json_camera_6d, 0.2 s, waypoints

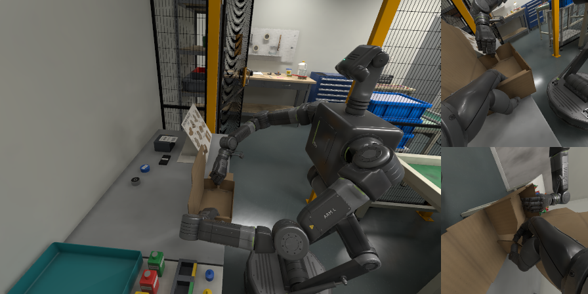R -35 187 1025, -51 77 37, 12 50 -86, 0, tips 17 36 106, 19 50 108, 7 45 63, -10 43 56, -22 42 51. L -15 335 829, 26 75 60, -14 65 -75, 3, tips 16 -40 122, 19 -58 124, 4 -58 123, -12 -57 121, -28 -60 109. Base. Camera 1523, 5 -87 -49
{"right": {"position": [-0.035, 0.187, 1.025], "rotation": [0.849, 0.396, 0.350, 0.122, 0.498, -0.859], "gripper": 0.000, "thumb": [0.017, 0.036, 0.106], "index": [0.019, 0.050, 0.108], "middle": [0.007, 0.045, 0.063], "ring": [-0.010, 0.043, 0.056], "little": [-0.022, 0.042, 0.051]}, "left": {"position": [-0.015, 0.335, 0.829], "rotation": [0.954, -0.108, -0.278, -0.145, 0.648, -0.747], "gripper": 0.003, "thumb": [0.016, -0.040, 0.122], "index": [0.019, -0.058, 0.124], "middle": [0.004, -0.058, 0.123], "ring": [-0.012, -0.057, 0.121], "little": [-0.028, -0.060, 0.109]}, "base": [0.000, 0.000, 0.000]}

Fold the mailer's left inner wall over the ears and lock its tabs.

{"right": {"position": [-0.038, 0.189, 1.027], "rotation": [0.851, 0.393, 0.349, 0.121, 0.499, -0.858], "gripper": 0.000, "thumb": [0.021, 0.051, 0.099], "index": [0.022, 0.036, 0.097], "middle": [0.007, 0.044, 0.063], "ring": [-0.010, 0.043, 0.056], "little": [-0.021, 0.041, 0.051]}, "left": {"position": [-0.013, 0.337, 0.831], "rotation": [0.948, -0.147, -0.281, -0.115, 0.664, -0.738], "gripper": 0.000, "thumb": [0.020, -0.073, 0.104], "index": [0.020, -0.041, 0.117], "middle": [0.005, -0.053, 0.121], "ring": [-0.012, -0.054, 0.119], "little": [-0.027, -0.059, 0.109]}, "base": [0.000, 0.000, 0.000]}
